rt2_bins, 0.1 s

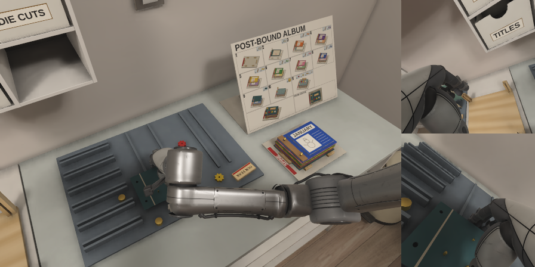R 621 -170 799, 3 -2 -100, 91 -41 4, 104, tips 8 -17 129, 25 113 134, 7 117 133, -12 113 131. L 673 252 1166, 0 0 -100, -100 0 0, 104, tips 9 10 133, 25 -112 135, 7 -113 135, -11 -113 131. Base. Camera 280 118 1473, 40 -54 -74, -81 -59 0

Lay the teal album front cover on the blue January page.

0 128 128 129 128 128 128 11 128 128 128 128 128 128 128 128 128 128 128 128 128 128 128 128 128 128 0 128 128 128 128 128 128 128 128 128 128 128 128 128 128 128
